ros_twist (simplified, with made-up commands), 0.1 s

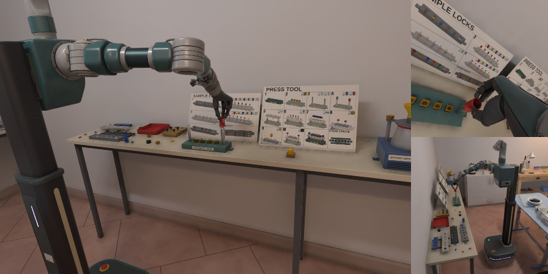R 538 -432 170, -1 -1 -100, 96 -26 -1, 21, tips 15 29 124, 24 65 125, 6 65 125, -10 43 56, -22 42 51. Base. Camera -545 -879 457, 85 43 -31, 42 -90 -8

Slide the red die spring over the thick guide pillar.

twist: {linear: {x: 0.003, y: -0.010, z: -0.034}, angular: {x: 0.00, y: 0.00, z: 0.00}}
gripper: {position: 0.007}
thumb: {thumb_x: 0.000, thumb_y: 0.000, thumb_z: 0.000}
index: {index_x: 0.000, index_y: 0.000, index_z: 0.000}
middle: {middle_x: 0.000, middle_y: 0.000, middle_z: 0.000}
ring: {ring_x: 0.000, ring_y: 0.000, ring_z: 0.000}
little: {little_x: 0.000, little_y: 0.000, little_z: 0.000}
cmd_vel: {linear: {x: 0.000, y: 0.000}, angular: {z: 0.00}}
